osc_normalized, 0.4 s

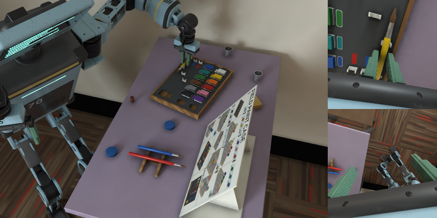R 404 -201 325, 0 0 -100, -52 -85 0, 110. L 218 661 37, 0 -1 -100, -97 -26 0, 17. Base. Camera 1124 -297 1060, -52 47 -71, 68 74 -1

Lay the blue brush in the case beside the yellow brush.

[0.000, 0.000, 0.000, 0.000, 0.000, 0.000, -1.00, 0.116, -0.169, 0.348, 0.011, 0.009, -0.176, 0.34, 0.000, 0.000, 0.000]
